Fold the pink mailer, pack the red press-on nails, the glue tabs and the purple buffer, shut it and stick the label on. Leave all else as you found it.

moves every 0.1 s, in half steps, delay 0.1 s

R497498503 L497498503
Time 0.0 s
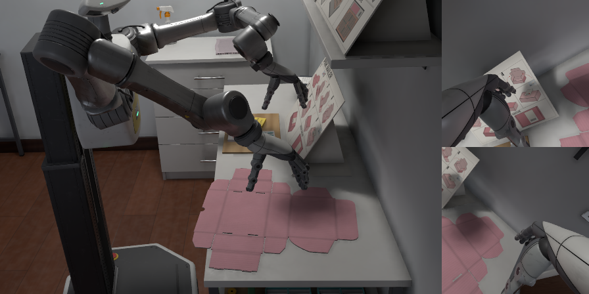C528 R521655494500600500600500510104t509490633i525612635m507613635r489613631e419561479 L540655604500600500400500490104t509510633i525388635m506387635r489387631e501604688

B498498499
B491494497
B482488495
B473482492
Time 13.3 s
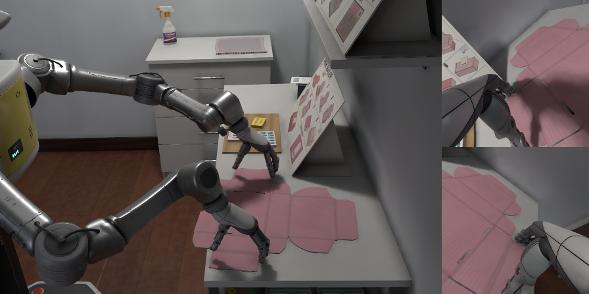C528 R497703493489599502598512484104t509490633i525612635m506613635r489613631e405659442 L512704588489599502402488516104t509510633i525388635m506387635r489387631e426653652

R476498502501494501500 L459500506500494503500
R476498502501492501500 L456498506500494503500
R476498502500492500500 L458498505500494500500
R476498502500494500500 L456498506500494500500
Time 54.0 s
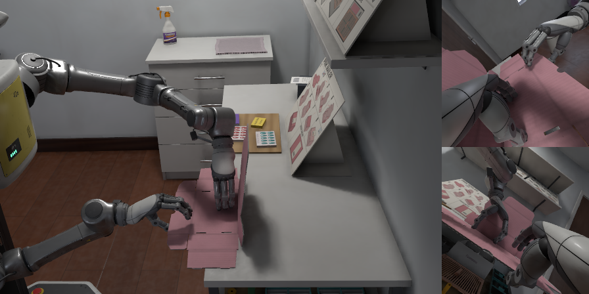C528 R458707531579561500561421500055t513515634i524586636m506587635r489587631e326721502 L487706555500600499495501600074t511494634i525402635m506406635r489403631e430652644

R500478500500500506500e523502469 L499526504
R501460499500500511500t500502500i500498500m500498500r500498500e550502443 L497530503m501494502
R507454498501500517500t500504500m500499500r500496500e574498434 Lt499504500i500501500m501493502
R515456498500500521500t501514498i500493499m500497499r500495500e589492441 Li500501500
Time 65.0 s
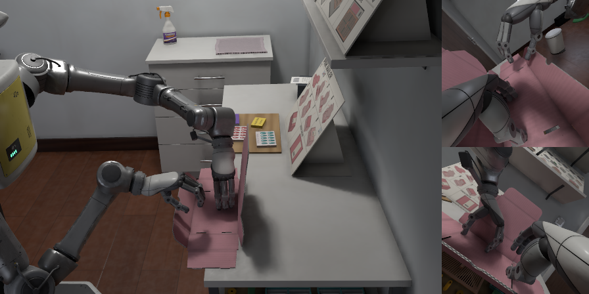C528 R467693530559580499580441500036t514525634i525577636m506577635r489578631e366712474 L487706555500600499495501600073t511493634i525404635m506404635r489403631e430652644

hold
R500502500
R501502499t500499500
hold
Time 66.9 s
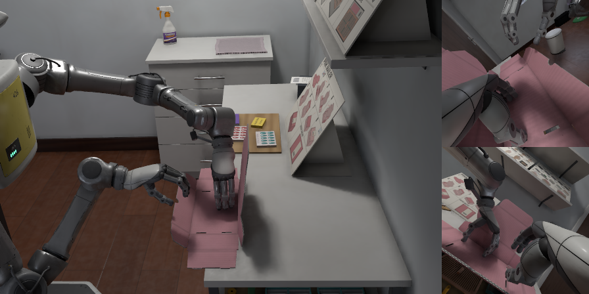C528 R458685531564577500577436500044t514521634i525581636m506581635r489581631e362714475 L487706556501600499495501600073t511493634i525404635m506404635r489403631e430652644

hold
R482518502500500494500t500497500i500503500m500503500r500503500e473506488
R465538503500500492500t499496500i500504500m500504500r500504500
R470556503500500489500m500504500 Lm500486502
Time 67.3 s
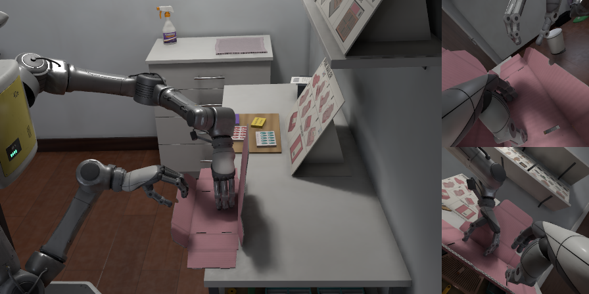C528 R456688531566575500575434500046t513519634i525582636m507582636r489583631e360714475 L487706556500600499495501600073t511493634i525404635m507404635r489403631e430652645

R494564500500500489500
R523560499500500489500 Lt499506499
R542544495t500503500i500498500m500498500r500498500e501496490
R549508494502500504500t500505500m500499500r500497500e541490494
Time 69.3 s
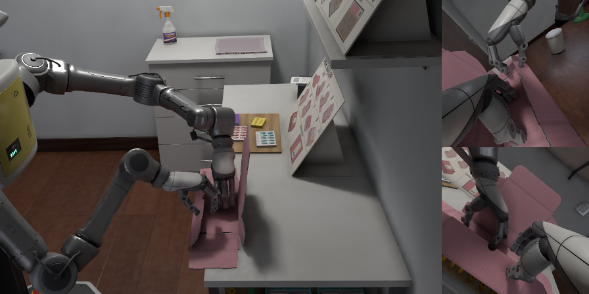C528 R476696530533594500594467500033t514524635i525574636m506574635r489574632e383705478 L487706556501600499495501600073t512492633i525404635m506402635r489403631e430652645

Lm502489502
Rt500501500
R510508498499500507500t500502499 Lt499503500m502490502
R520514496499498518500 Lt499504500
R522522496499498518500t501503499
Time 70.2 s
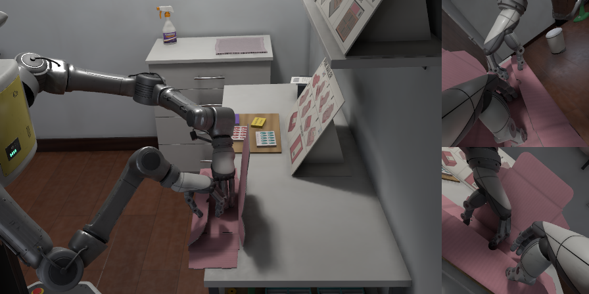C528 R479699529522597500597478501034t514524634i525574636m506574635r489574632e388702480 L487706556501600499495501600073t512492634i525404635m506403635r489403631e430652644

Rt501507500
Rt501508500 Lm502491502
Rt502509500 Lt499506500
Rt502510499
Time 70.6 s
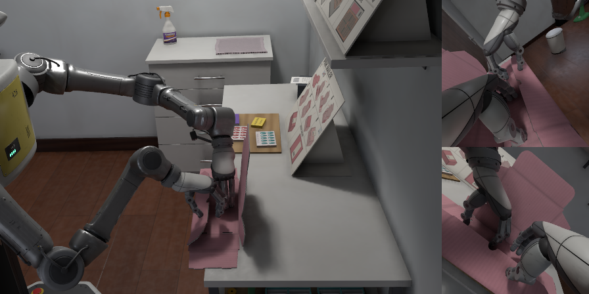C528 R479699530522598500598478501034t514524634i525574636m506574635r489574632e388702480 L487706556501600499495501600073t512493634i525404635m506403635r489403631e430653644

Rt502511499 Lm502491502
hold
Rt502512499 Lt499506500m502491502
Lt499507500
Rt502513498 Lm502492502
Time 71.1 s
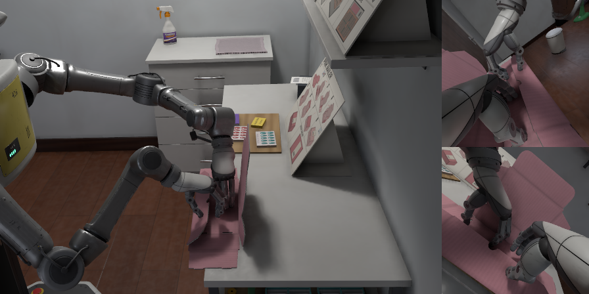C528 R479699529521598500598479501033t514525635i525574636m506574635r489574632e388702480 L487706556501600499495501600073t511493634i525404635m506403636r489403631e430653644

hold
Rt502513498 Lt499507499
Rt503514497 Lt499508499
Lm503491501
Rt503515497
hold
Rt503516497
Lt499508499
Lm502492502
R508522497t503517497
hold
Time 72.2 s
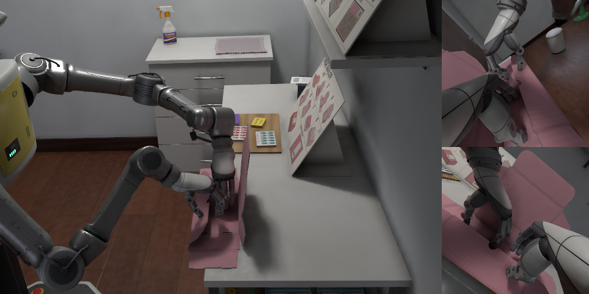C528 R479699529521598500598479501032t514525634i525574636m506574635r489574632e388702480 L487706555501600499495501600074t511494634i525404635m507403635r489403631e430653644

Rt503518496 Lm502493502
Lt499507499
Rt503518496
Rt503518496 Lt499506499
Rt503519496 Lt499505500
Lt499504500
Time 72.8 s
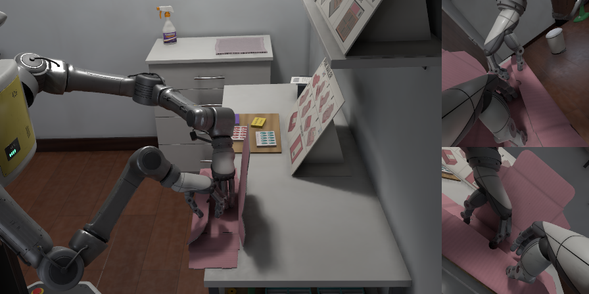C528 R479699529521598500598479501032t515526634i525574636m506574635r489574632e388702480 L487706555501600498495502600074t511494633i525404635m507403635r489403631e430653644

hold
Lt500503500m502494502
Rt504520496
Lt500502500
hold
Rt504520495 Lm502495502
Lt500502500
hold
Rt504520495 Lt500501500
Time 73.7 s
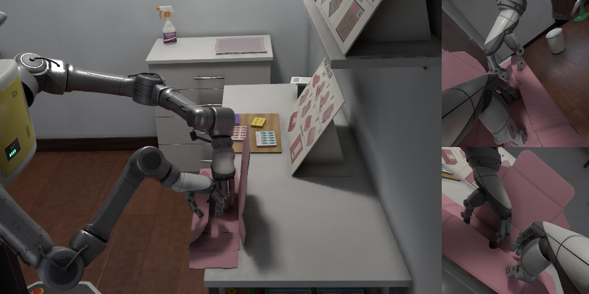C528 R479700529521598500598479501031t515527634i525574636m506574635r489574632e388702480 L487706556501600498495502600074t511493633i525404635m506403635r489403631e429653644

hold
Lm502496502
Lt500500501
Rt504520495
hold
Rt504520495 Lm502497502
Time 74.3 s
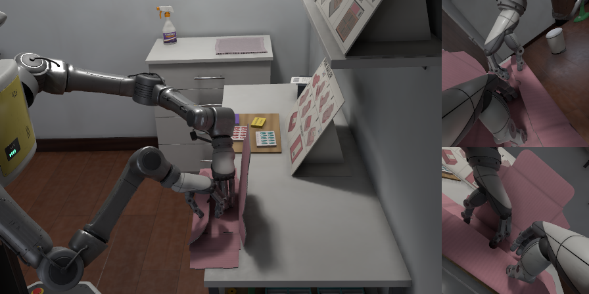C528 R479700529521598500598479501030t515528634i525574636m506574635r489574632e388702480 L487706555501600499495501600074t511493633i525404635m506403635r489403631e430653644

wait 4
Lm503498502
hold
Rt504520496
hold
Rt504519496
Lt500501501
Lm503499502
hold
hold
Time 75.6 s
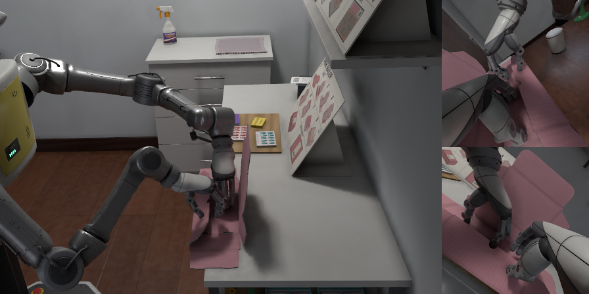C528 R479700529521598500598479501030t515528635i525574636m506574635r489574632e388702480 L487706555501600499495501600073t511493634i525404635m506403635r489403631e430652644

hold
Rt503518496 Lt500502500
Lm503499502
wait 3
Lt500502500
Rt503517496
Lt500503499
hold
hold
R508518500
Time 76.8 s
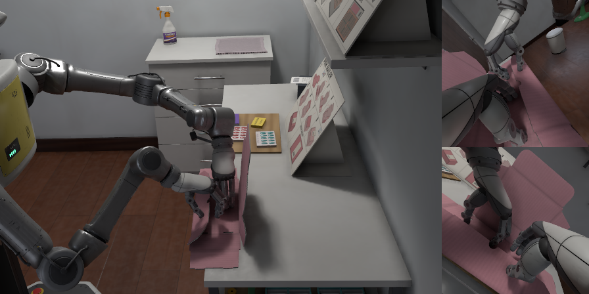C528 R479700529521598500598479501030t515528635i525574636m506574635r489574632e388702480 L487706555501600498495502600074t511494633i525404635m506404635r489403631e430653644

R503506500501500496500
R497492500501498490500
R486486501500498479500t503516496
R472484501500500467500t502511497r500501500 Lt500501501
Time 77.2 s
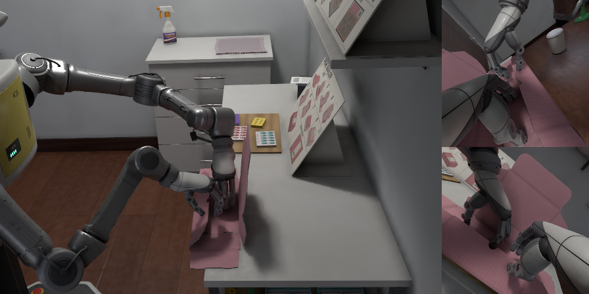C528 R478698529524597500597476502023t516535633i525574636m506574635r489574632e387702479 L488706555501600498494502600074t511495633i525404635m507404635r489403631e429653644

R463488502501500463500t500502499i500502500m500501500r500502500
R463490502501500463500t500498500i500500499m500499500r500500499 Lt500500501
R465496503500500465500t498491502i500503500m500503500r500503500e433528479
R463502504500500465500i500499500m500499500r500499500
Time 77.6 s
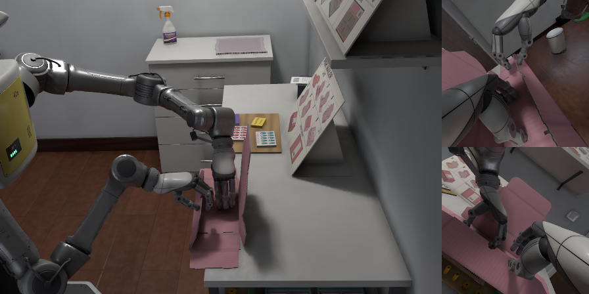C528 R472694530547588501588453501018t517540631i525574635m506574635r489575631e376708476 L488706555501600499494501600074t511494634i525404635m507404635r489403631e430652645

R461508505500500470500t498488502i500503500m500503500r500503500
R461512505500500476500t498486501i500505500m500505500r500505500
R473510503i500505500 Lt500501500m503498501
hold
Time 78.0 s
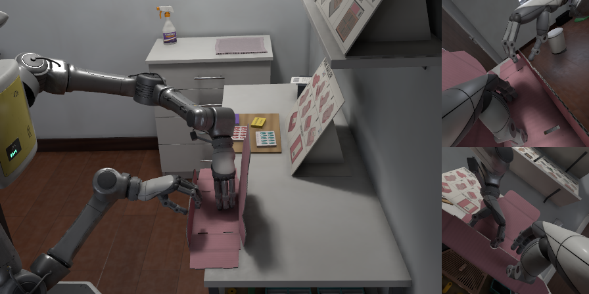C528 R465695530564577501577436501040t514523634i525580635m507579635r489580631e360714473 L488706555501600499494501600074t511494634i525404635m507404635r489403631e430652645

Rt500498500
Lm502499502
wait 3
R499500501
hold
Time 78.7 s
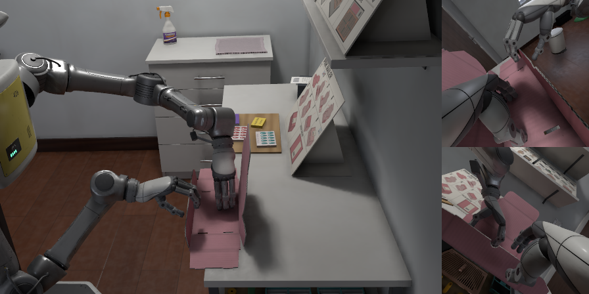C528 R464695530564577501577436501043t514521634i525580635m507580635r489581631e360714473 L488706555501600499494501600074t511494634i525404635m507404635r489403631e430652644

hold
hold
R476498491503498503500t500503500i500496500m500496500r500496500 L494526503
R451494480510496507500t501505500i500495500m500495500r500495500
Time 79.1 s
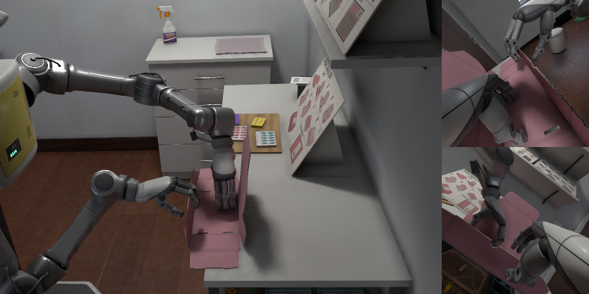C528 R463695530563577502577437501042t514521634i525579635m507580635r489580631e359714473 L488706555500600499494501600074t511494634i525404635m507404635r489403631e430652644

R442492466519494512500i500495500m500495500r500495500e459500459 L493524505
R450494454526492519500t501504500i500497500m500496500r500496500e464492445
R461496445531492523500t500502500m500499500r500498500e467484435
R468498438531490523500t501512498i499493499m500496499e464476429 Lm502499502
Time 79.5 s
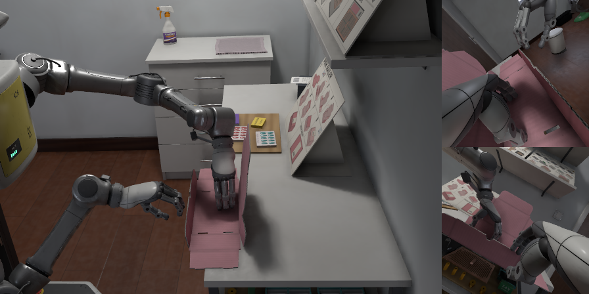C528 R453694523555582516583445496032t515526634i525574635m506574635r489575631e352714465 L488706555500600499494501600074t511494634i525404635m507404635r489403631e430652645

R470500435529490524500t500501500i500499500m500499500e463470422
R472500433529490524500t500504499i500497499m500498499e461462418
R474500433531492523500t499495501i500503500m500501500e458456415
R479502434531492523500
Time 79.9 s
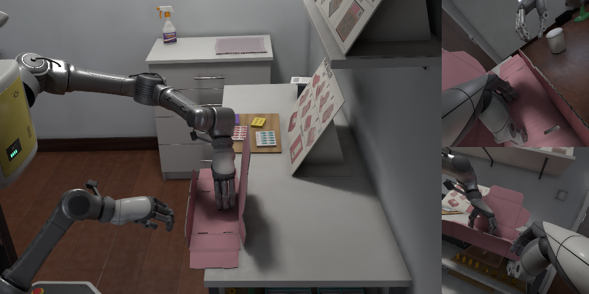C528 R446694510539584537592461493024t515531633i525571635m506572635r489574631e344708449 L488706555501600499495501600074t511494634i525404635m507404635r489403631e430652645

R497504438531492523500
R520504442531490523500
R546504455531490523500 L496524504
R562504470531492523500 Lt500501500
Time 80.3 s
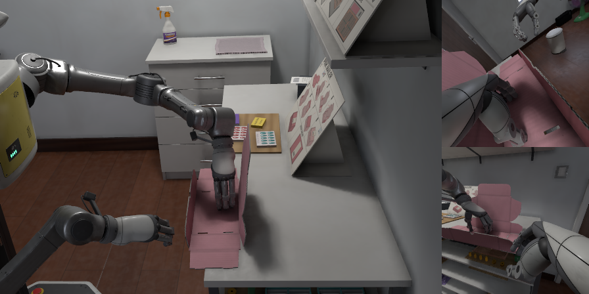C528 R447695498521579558597479493029t515528634i524573635m506573635r489574631e339697433 L488706555501600499495501600074t511494634i525404635m506404635r489403631e430653645

R571504481531492523500
R576504485529492521500
R583502489521494516500 Lm502498502
R596500493513496509500
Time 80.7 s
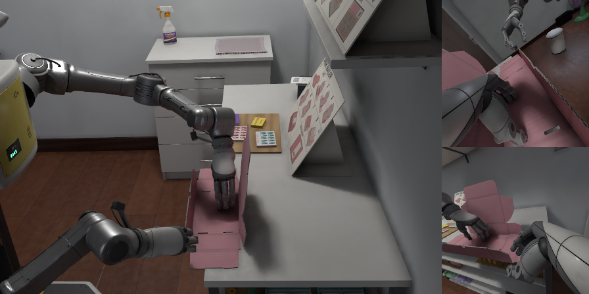C528 R463695495504566575600498497029t515528634i524573635m506573635r489574631e356686426 L488706555500600499495501600074t511495634i525404635m507404635r489403631e429653645

R606500497
R610502498 Lm502497502
R612502496497502500500
R613502498
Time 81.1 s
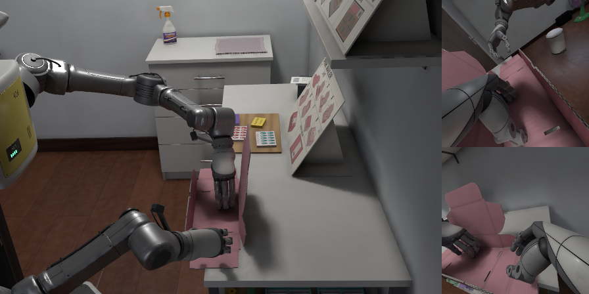C528 R485695494502563577600500498029t515528634i524573635m506573635r489574631e375681432 L488706555500600499495501600074t511494634i525404635m507404635r489403631e429653645

R613502498 Lt500500501
R611504504
R597510521
R577520540
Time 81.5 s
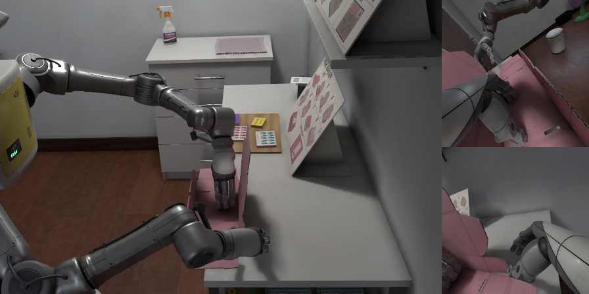C528 R505695494502563577600500498029t515528634i524573635m506573635r489574631e390677439 L488706555500600499495501600074t511494634i525404635m507404635r489403631e430652645

R543526553 Lt500502500i500501500m501498501
R516526553 Lt500496500i500504500m500501500
R502518537 Lt500491500i500507500m500503500
Lt500487499i499507500m500504500
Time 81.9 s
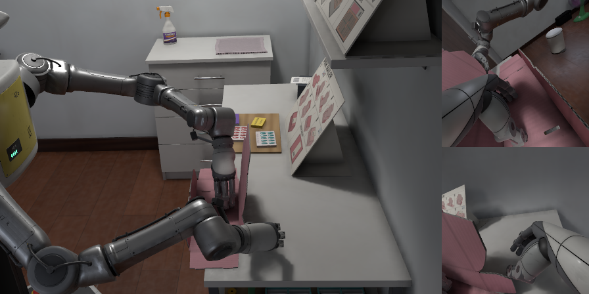C528 R513699503502564577600500497029t515528634i524573635m506573635r489574631e399677450 L488706555500600500495500600073t511494634i525405635m506404635r489403631e430652644

R500502506 Lt500490500i500505501
R500502503 Lt500492500i500503501m500502501
Lt500494500i500502500
Lt500496500i500501500m500501500
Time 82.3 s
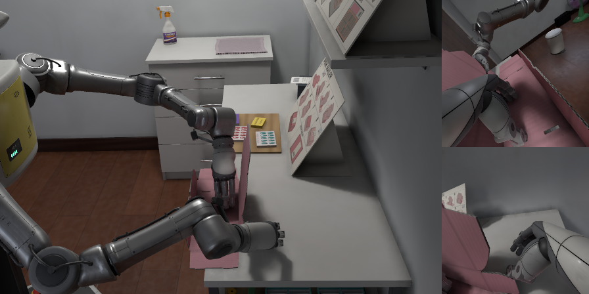C528 R513700504503564576600499497029t515528634i524573635m506573635r489574631e399677450 L488706555500600499495501600072t511494634i525405636m506405635r489403631e430652644

R489502503503500500500 Lt500498500
R473502505508500500500 Lt500498500m500500501
R459502506511502500500 Li501500500
R454504506514502499500 Lt500499500
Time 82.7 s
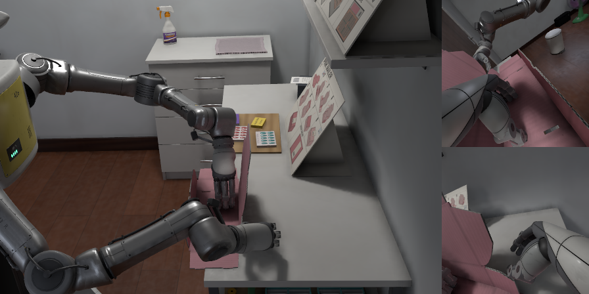C528 R509700504503562579600499497029t515528634i524573635m506573635r489574631e397679449 L487706555500600499496501600073t511494634i524405635m506405635r489403631e430652644

R457504512517500499500
R460506520525500499500t500499501
R469506528525500499500 Li500499500
R480504536523500499500
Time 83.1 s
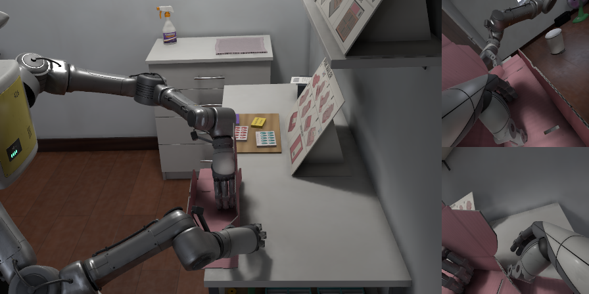C528 R501700507504550587600500496028t515529634i524573635m506573635r489574631e388685446 L487706555500600499495501600073t511494634i525405635m506405635r489403631e430652644

R492502544514498499500
R496502548508498500500t500498500
R498500547506500500500
R495500547
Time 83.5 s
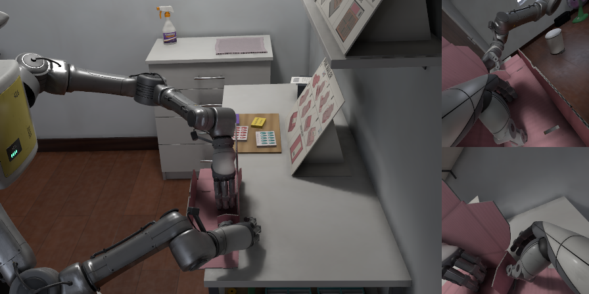C528 R499700517504541591600500496030t515527635i524573635m506573635r489574631e386691451 L487707555500600499496501600073t511494633i524405635m506405634r489403631e430652644

R492500547 L496524504
R491500549
R493500537t500501500i500501501m500498501r500497500
R500500521i500501500m500496500r500495500
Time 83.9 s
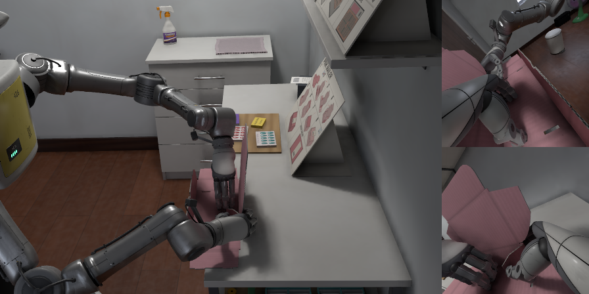C528 R497700526504541591600500496032t515526635i525575635m506573635r489574631e385694455 L487707555500600499496501600073t511494633i524405635m506405634r489403631e430652644

R506500508t501510498i500496499m500499499
R509500505t503526492i499487496m500495497
R507500504t505540483i498479493m500491496
Rt504535483i498479492m500490496
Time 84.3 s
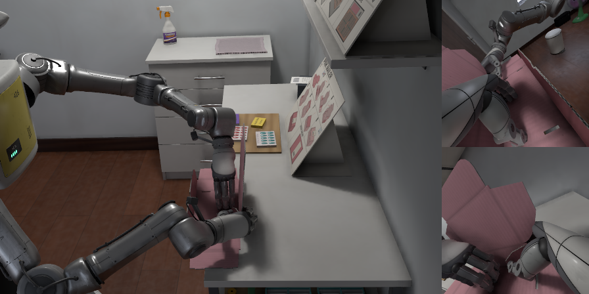C528 R498700527504540591600500496011t517542631i524569634m506570633r489570631e386694456 L487707555500600499496501600073t511494633i524405635m506405634r489403631e430652644

Rt501523488i498480492m499491497r500499500
Rt500522490i498479492r500497500
Rt500522489i498478491m499490497r500496500
Rt500523489i498479492r500496500
Rt499520491i498480493m500491497r500497500
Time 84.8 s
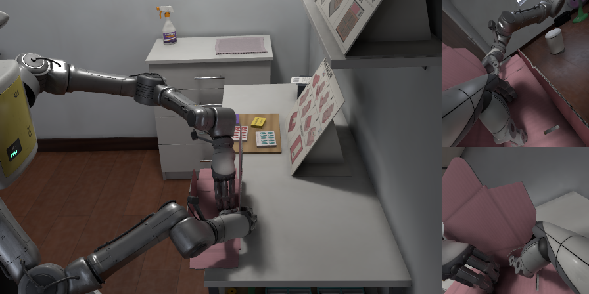C528 R498700527504541591600500496003t518547630i524566633m506566633r489567631e387694457 L487707555500600499496501600073t511494633i524405635m506405634r489403631e430652644

Rt498516493i499484494m500492497r500495498
Rt497512495i500488496m500494498
Rt496508497i500491497m500495498r500497499
Rt498504499i499496499m500498499r500499500
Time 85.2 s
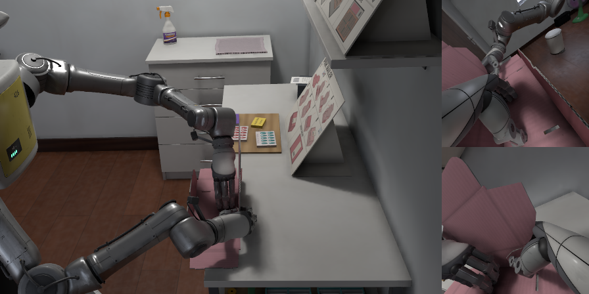C528 R498700527504541591600499496004t518545631i525565634m506565634r489565631e387694456 L487707555500600499496501600073t511494633i524405635m506405634r489403631e430652644

R496500502t500501500i499500500m500500499r500500501
R492502500t500501500i499501500m500501500r500501500
R490502499t500500499
R495500485
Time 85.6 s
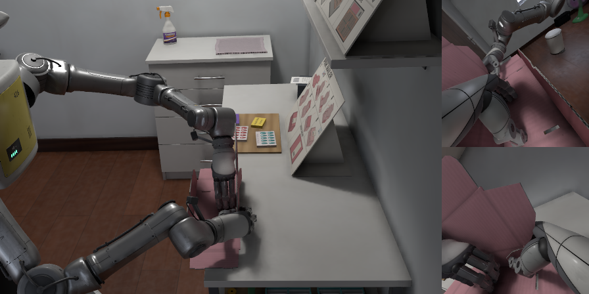C528 R497700526504541591600499496007t518544631i524567635m506568634r489568632e386694456 L487707555500600499496501600073t511494633i524405635m506405634r489403631e430652644

R504500460i500500499m500499499r500499499
R508502435t499496500i500503500m500502499r500502499
R506500419t498486502i500509500m500509500r500510499
R492498417t496480503i501511501m500510501r500510500
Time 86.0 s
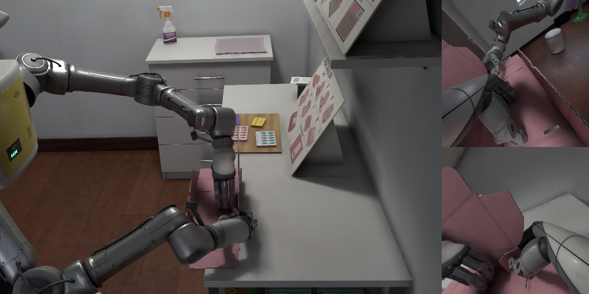C528 R498700519504541591600499496009t518542631i524568634m506568634r489568631e385692452 L487707555500600499496501600073t511494633i524405635m506405634r489403631e430652644

R473498423t497486503i501507501
R451498438i501502501m500502501
R434496456
R424494468i500499500
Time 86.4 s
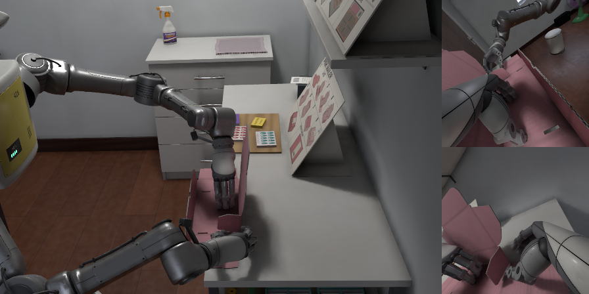C528 R492700502504541591600499496037t514525634i525578635m506578635r489578631e375690441 L487707555500600499496501600073t511494633i524405635m506405634r489403631e430652644

R418494474
R416496480t500503500i500496500m500497500r500497500
R415498492t500505499i500498500m500499500
R414500502t501515496i499492498m500497499
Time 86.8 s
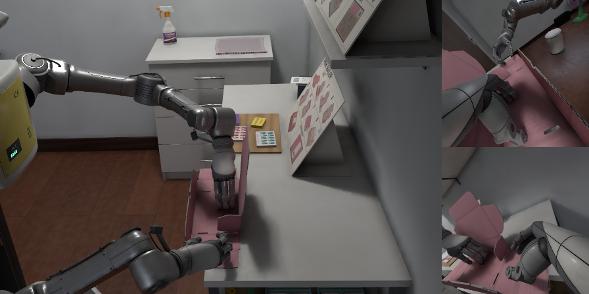C528 R477699497505541591600499495035t514525634i525577635m506577635r489577631e363692435 L487707555500600499496501600073t511494633i524405635m506405634r489403631e430652644

R413500507t500501500i500499500m500498500
R417502514t500505499i500496499
R425504523t499493502i501502501m500500501
R446508535
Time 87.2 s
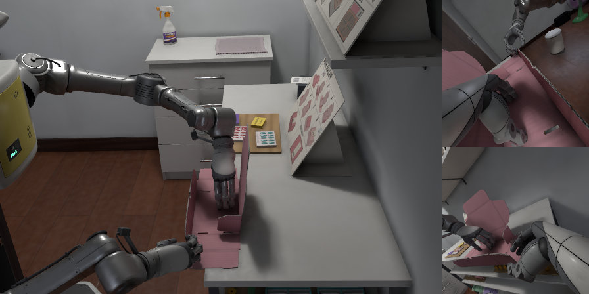C528 R459699497505541591600499495025t516532633i525572635m506574635r489575631e347693430 L487707555500600499496501600073t511494633i524405635m506405634r489403631e430652644

R478510545
R509508541i500501500
R532504524
R541502508
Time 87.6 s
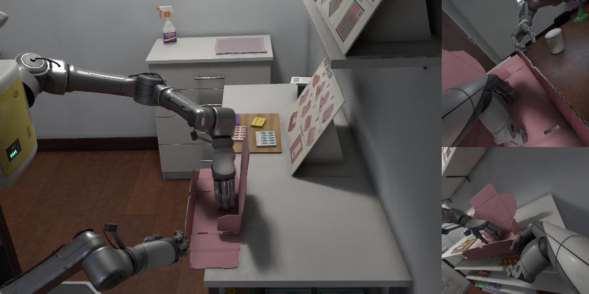C528 R453700504504541591600499496030t515528634i525573635m506574636r489575631e342697433 L487707555500600499496501600073t511494633i524405635m506405634r489403631e430652644

R544500505m501500500
R543500509
R540498518
R532498527
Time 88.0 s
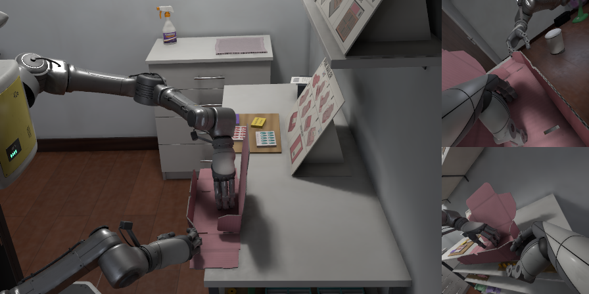C528 R461701506504541591600500496029t515528634i525573635m507573635r489575631e351697436 L487707555500600499496501600073t511494633i524405635m506405634r489403631e430652644

R523498534
R513500542
R509500546i500502501
R508500548
